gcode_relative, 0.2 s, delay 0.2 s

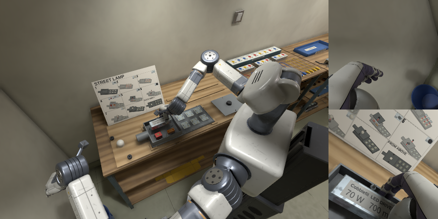R 502 -43 92, 3 8 -100, 87 -48 -1, 39, tips 15 19 124, 24 74 126, 6 74 125, -10 43 56, -22 42 51. L 543 512 201, 0 0 -100, -83 -55 0, 96, tips 15 12 123, 21 -106 124, 4 -106 125, -13 -107 122, -28 -104 102. Base. Camera 97 454 854, 43 -54 -72, -80 -60 -4

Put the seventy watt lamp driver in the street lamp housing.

T1 G91 G1 X0.0 Y0.0 Z0.0 A0.0 B0.0 C0.0 S24.8
